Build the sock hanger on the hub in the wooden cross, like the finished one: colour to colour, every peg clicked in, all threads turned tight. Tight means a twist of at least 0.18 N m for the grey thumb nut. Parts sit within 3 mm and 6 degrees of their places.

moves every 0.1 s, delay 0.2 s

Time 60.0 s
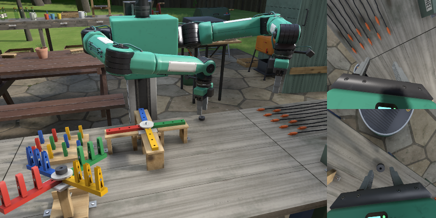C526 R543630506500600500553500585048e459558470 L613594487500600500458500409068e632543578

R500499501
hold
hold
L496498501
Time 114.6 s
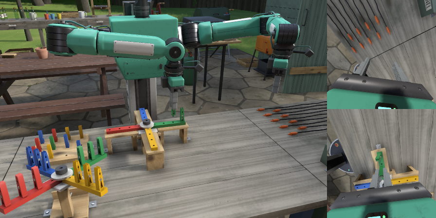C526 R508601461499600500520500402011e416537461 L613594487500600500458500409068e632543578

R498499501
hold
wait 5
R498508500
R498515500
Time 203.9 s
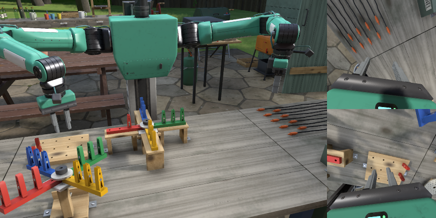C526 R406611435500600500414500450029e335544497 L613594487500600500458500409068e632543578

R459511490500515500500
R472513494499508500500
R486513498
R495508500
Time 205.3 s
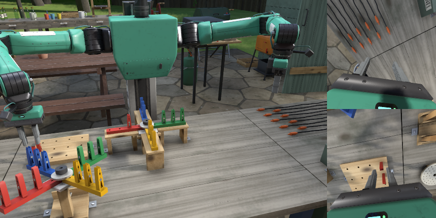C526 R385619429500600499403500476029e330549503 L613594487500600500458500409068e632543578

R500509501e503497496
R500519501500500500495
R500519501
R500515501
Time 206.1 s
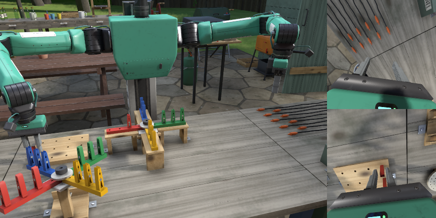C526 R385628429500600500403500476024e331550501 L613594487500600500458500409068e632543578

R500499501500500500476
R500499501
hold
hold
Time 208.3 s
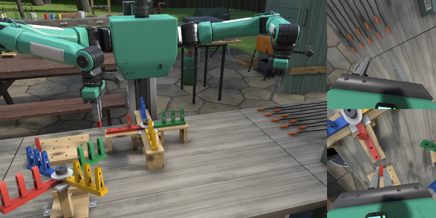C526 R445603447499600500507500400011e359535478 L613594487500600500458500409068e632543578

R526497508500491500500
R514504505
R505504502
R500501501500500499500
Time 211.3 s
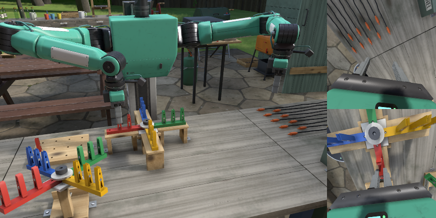C526 R457610450499600500523500403011e369537472 L613594487500600500458500409068e632543578

hold
hold
R500501502500500500515
hold
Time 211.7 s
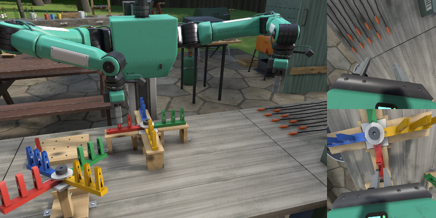C526 R457610450499600500523500403011e369537472 L613594487500600500458500409068e632543578

R499500501
hold
hold
hold
R499485500
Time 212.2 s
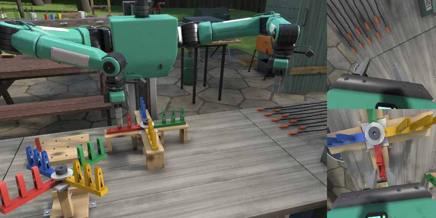C526 R457610450499600500523500403026e369537472 L613594487500600500458500409068e632543578

R497473500500498500500
R488473500500491500500
R476482500500483500503
R462494498500474500500
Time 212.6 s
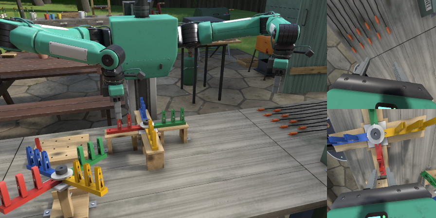C526 R455602450499600500529500404026e367534474 L613594487500600500458500409068e632543578

R450504496500468500500e463511523
R445510496500466500500e461513527
R446510497500465500500
R447511497500465501500
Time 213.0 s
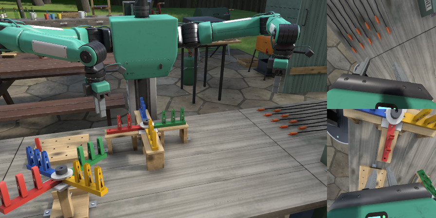C526 R436602448500600499567500426029e350538483 L613594487500600500458500409068e632543578

R447512497500465501500
R446512496500465501500
R446512496500465500500e474513531
R447511497500467500500e478511530
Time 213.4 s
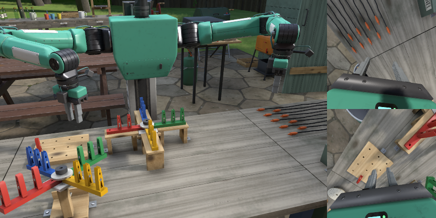C526 R413608445499600500596500471029e335546497 L613594487500600500458500409068e632543578

R447511497500469501500e481509529
R450512497500475501500
R456512497500482501500
R470514498500490501500
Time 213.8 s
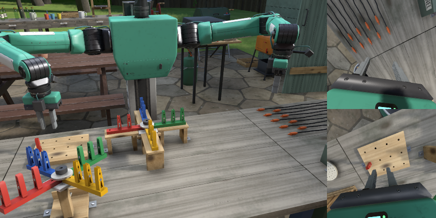C526 R388614443500600500598500518029e326551510 L613594487500600500458500409068e632544578

R485514499
R495509500
R499502501
hold
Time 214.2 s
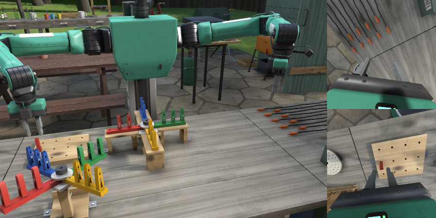C526 R381619442499600500597501524029e323554514 L613594486500600500458500409068e632544578

hold
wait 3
R501499501
hold
hold
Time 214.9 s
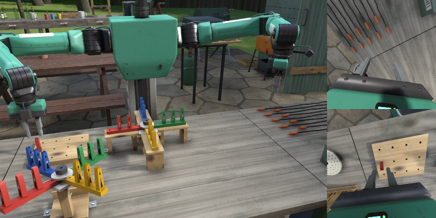C526 R381619442499600500597501524029e323554514 L613594487500600500458500409068e632544578

hold
R500509501
R501518501500501500495
R501520501
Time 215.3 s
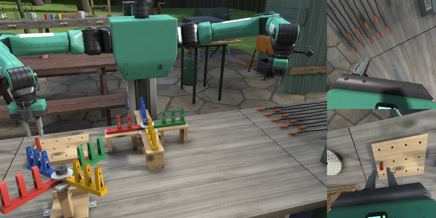C526 R382622442499600500597501523029e324554514 L613594487500600500458500409068e632544578

R500515501
R500510502
R500505501
R500502501
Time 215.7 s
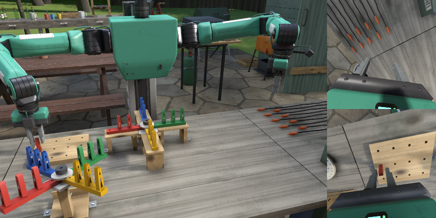C526 R382628442499600500597501523024e324555513 L613594487500600500458500409068e632544578

hold
hold
R500499501500500500476
hold
hold
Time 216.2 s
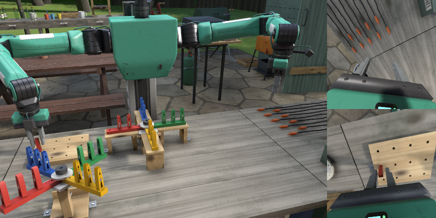C526 R382628442499600500597501523024e324555512 L613594487500600500458500409068e632544578

hold
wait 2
R501489501
R505478502499501499500
R518476502499509499500
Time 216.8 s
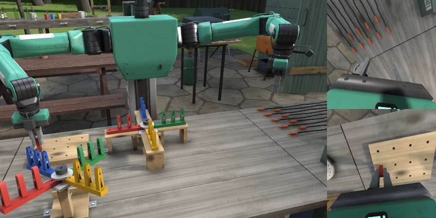C526 R382628442499600500597501523011e324555513 L613594487500600500458500409068e632544578

R530479502500518500500e509490483
R539483503501526500500e514487475
R543484503500531500500
R545483504500534500500
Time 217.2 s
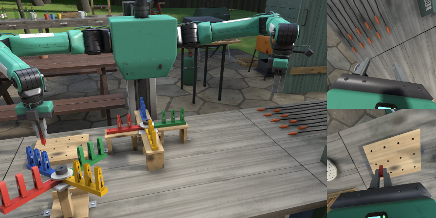C526 R394618443499600500600501498011e327551507 L613594487500600500458500409068e632543578

R544483504500535499500
R544483504499535499500e522487473
R544484504499535500500e525484472
R544483504500535499500e528484472
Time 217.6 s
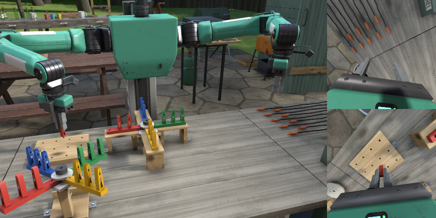C526 R413611445499600500586501449011e336546496 L613594487500600500458500409068e632543578

R544483503500534499500
R544483503500533499500
R543484504500531499500
R539486504500525500500
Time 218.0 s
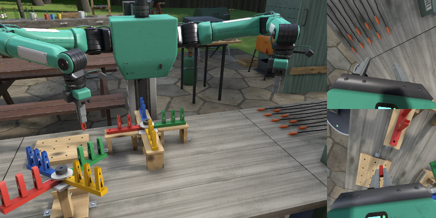C526 R433604447499600500550500413011e349540484 L613594487500600500458500409068e632543578

R532490503499518500500
R522497502499510500500
R512504502500503499500e512497493
Re505499497
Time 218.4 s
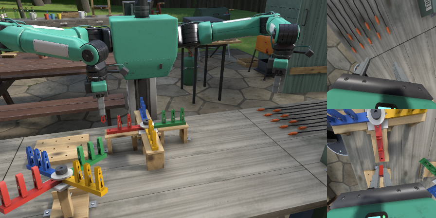C526 R446600448499600499524500403011e360536477 L613594487500600500458500409068e632543578

R500501501
hold
hold
hold
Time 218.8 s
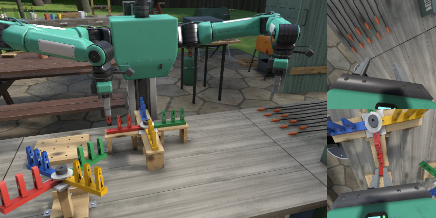C526 R448601448499600500523500403011e361535477 L613594487500600500458500409068e632543578

hold
hold
R498499501
hold
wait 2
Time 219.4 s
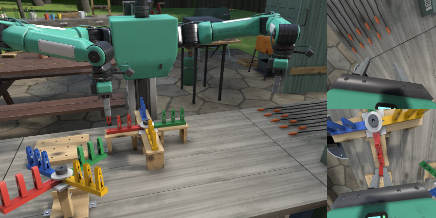C526 R448601448499600500523500403011e360535477 L613594487500600500458500409068e632543578

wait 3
R499508500
R499517500
R499516500
R499509500
R499504501
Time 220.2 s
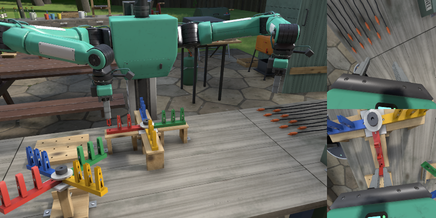C526 R448606448499600500523500403011e361538476 L613594487500600500458500409068e632543578

R499503501
R499509501
R499515501
R499514501
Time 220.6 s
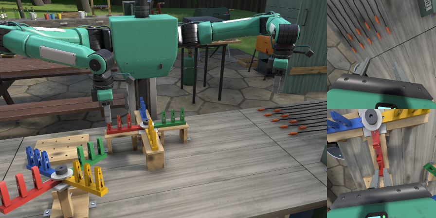C526 R448608448500600499524500403011e361539476 L613594487500600500458500409068e632543578

R499511501
R499506501
R499502501
hold
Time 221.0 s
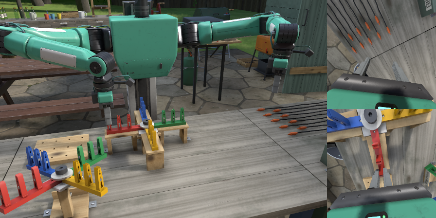C526 R448610448499600499523499403011e361540475 L613594487500600500458500409068e632543578

hold
hold
R499501501
R499501501500499500515
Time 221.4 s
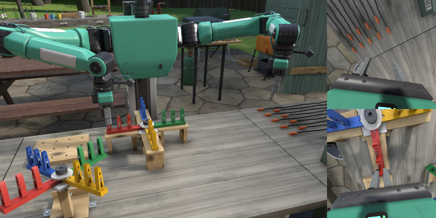C526 R448610448499600499524500403011e361540475 L613594487500600500458500409068e632543578

hold
R499500501500500500500
hold
hold
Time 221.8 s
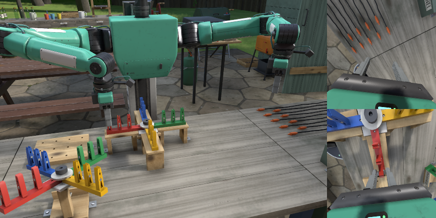C526 R448610448499600499524500403026e361540475 L613594487500600500458500409068e632543578

hold
R499488501
R498476500e500488503
R492466499
R485462498
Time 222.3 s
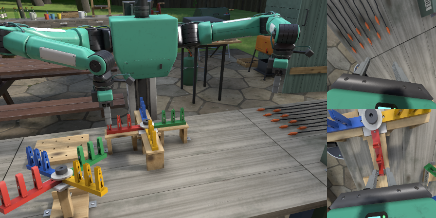C526 R448604448499600499524500403026e360537476 L613594487500600500458500409068e632543578

R478462496
R473464495500500500540
R472467495500500500540
R475471495500500500533e488492513
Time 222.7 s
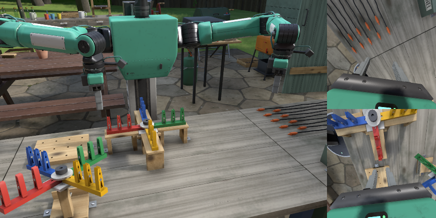C526 R439589446500600499524499403036e354533482 L613594487500600500458500409068e632543578

R482479497
R489486498
R494493499
hold
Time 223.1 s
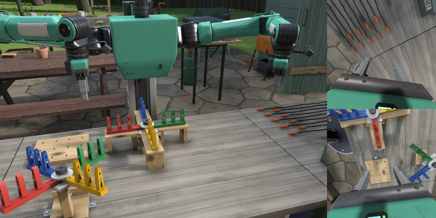C526 R432580444500600499524500403069e349531487 L613594487500600500458500409068e632543578

hold
hold
hold
hold
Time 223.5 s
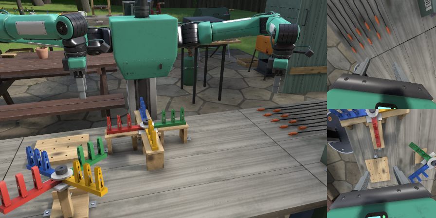C526 R431579444500600500524500403069e349531487 L613594487500600500458500409068e632543578

hold
hold
hold
hold
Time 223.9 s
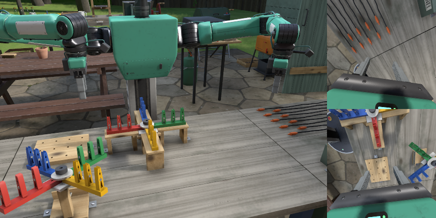C526 R431579444500600499524500403069e349531487 L613594487500600500458500409068e632543578

done
